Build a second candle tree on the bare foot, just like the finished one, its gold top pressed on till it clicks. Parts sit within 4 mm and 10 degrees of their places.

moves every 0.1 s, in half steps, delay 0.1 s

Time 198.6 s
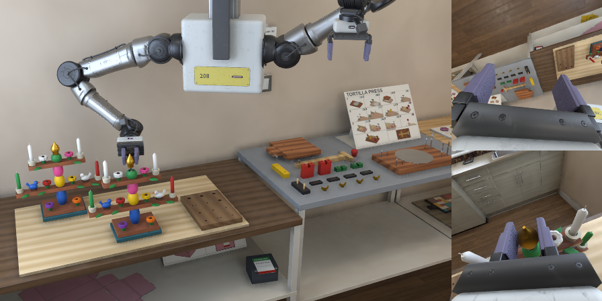C523 R416687660512524404401500487032e352628736 L592586620500600500401500511094e630546692

hold
hold
hold
R500504500
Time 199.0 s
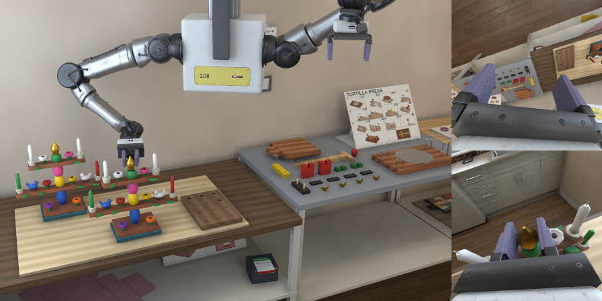C523 R416688660512525404401500487032e352629736 L592586620500600500401500511094e630546692

R500508500
R501510498
R501510498
R500514500
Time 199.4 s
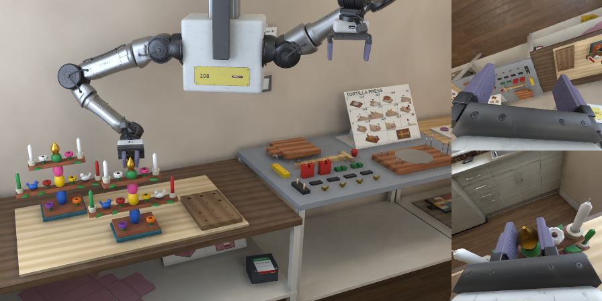C523 R416689660512524404401500487032e352630736 L591586620500600500401500511094e630546692

R500518500
hold
hold
R500510500
R500502500
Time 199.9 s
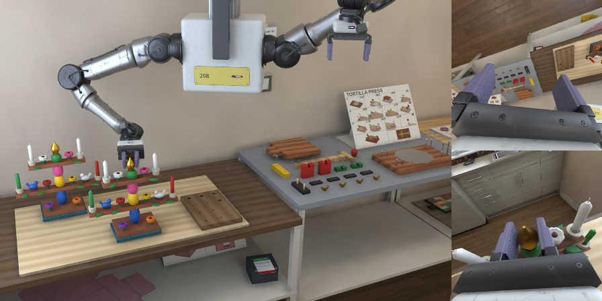C523 R416690660512523403401500487032e352631736 L591587620500600500401500511094e630546692

R502500501
hold
R502498501
hold
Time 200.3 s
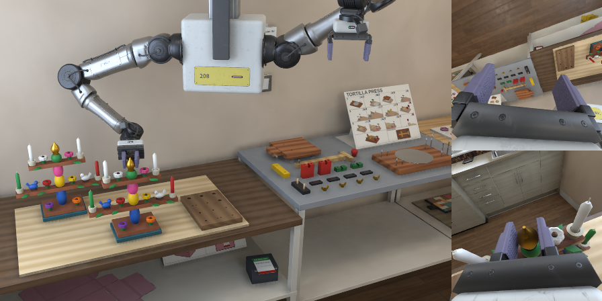C523 R416690660512524404401500488032e352630736 L592586620500600500401500511094e630546692

hold
R500500500
hold
hold
hold
R500500500500500500515
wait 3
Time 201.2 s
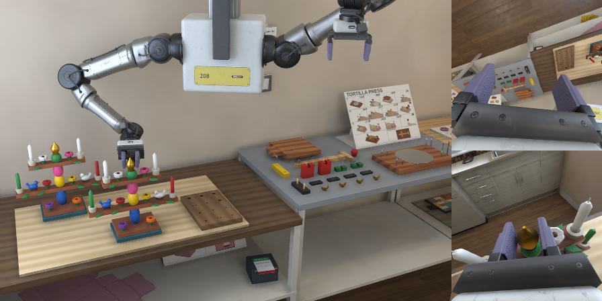C523 R416690660512524404401500487040e352630736 L592586620500600500401500511094e630546692

hold
hold
R501498506
R498494519
R497488536
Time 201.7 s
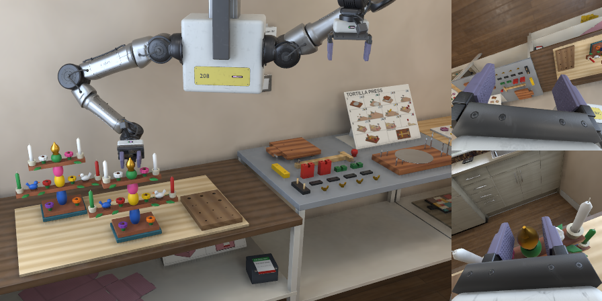C523 R416689661512524404401500488047e352630736 L592586620500600500401500511094e630546692

R494484552
R494480565497500500540
R491476578497500500540
R489474586496500499540
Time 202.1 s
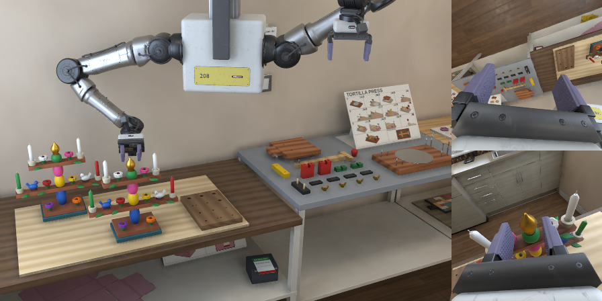C523 R415686671512524404401500488047e350624739 L592586620500600500401500511094e630546692

R485472591496500499540
R485470591497500500540
R488468588500500500540
R491468581503500500500
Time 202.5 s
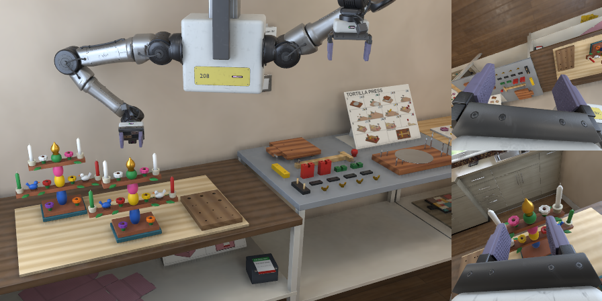C523 R412680690512522403401500488063e349613741 L592586620500600500401500511094e630546692

R497472564503500500500
R500480544503500500500
R501490521
hold
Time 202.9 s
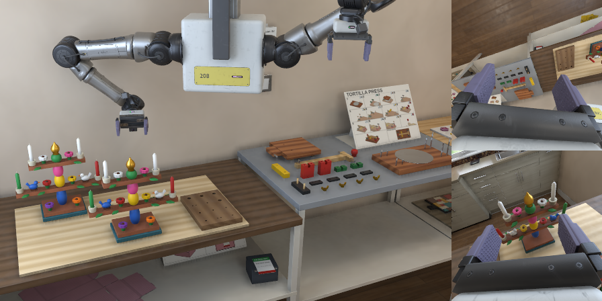C523 R411674704512524404401500488094e348606741 L592586620500600500401500511094e630546692

hold
hold
hold
hold
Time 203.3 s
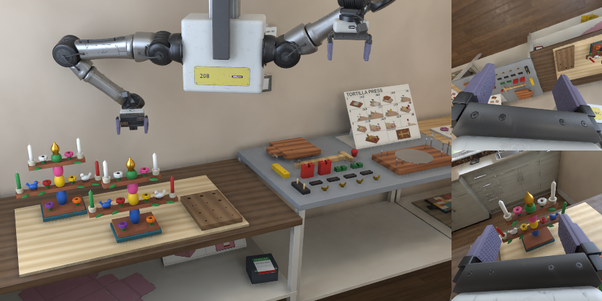C523 R411674705512524404401500488094e348605741 L592586620500600500401500511094e630546692

hold
hold
hold
hold
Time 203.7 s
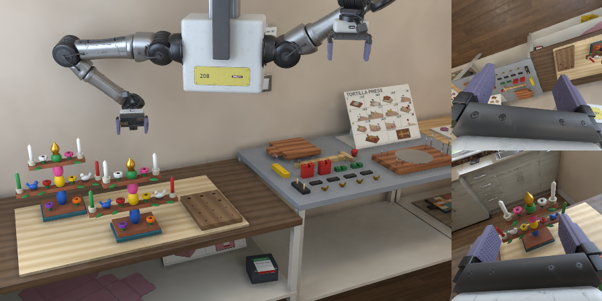C523 R411674705512524404401500488094e348605741 L592586620500600500401500511094e630546692

done
